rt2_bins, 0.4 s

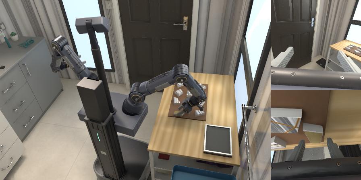R 212 -446 806, -11 63 -77, -99 -17 0, 54. L 274 414 1075, 83 -56 -7, -56 -83 2, 110. Base. Camera -982 -775 2060, 67 38 -64, 42 -90 -10

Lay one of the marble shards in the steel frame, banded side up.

0 128 130 118 128 128 128 130 128 128 128 128 128 128 0 128 128 128
